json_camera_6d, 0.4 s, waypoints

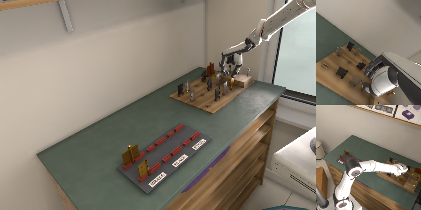R 398 -176 1261, 5 83 56, -70 -37 61, 23, tips 21 44 177, 34 88 178, 8 89 178, -14 57 94, -31 56 84. Base. Camera 671, -11 -85 -51
{"arm": {"position": [0.398, -0.176, 1.261], "rotation": [-0.711, 0.418, -0.566, -0.702, -0.369, 0.609], "gripper": 0.023, "thumb": [0.021, 0.044, 0.177], "index": [0.034, 0.088, 0.178], "middle": [0.008, 0.089, 0.178], "ring": [-0.014, 0.057, 0.094], "little": [-0.031, 0.056, 0.084]}, "base": [0.000, 0.000, 0.000]}

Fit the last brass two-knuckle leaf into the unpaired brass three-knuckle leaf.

{"arm": {"position": [0.431, -0.191, 1.297], "rotation": [-0.713, 0.424, -0.558, -0.699, -0.374, 0.609], "gripper": 0.023, "thumb": [0.021, 0.044, 0.177], "index": [0.034, 0.089, 0.178], "middle": [0.008, 0.089, 0.178], "ring": [-0.014, 0.057, 0.094], "little": [-0.030, 0.056, 0.084]}, "base": [0.000, 0.000, 0.000]}
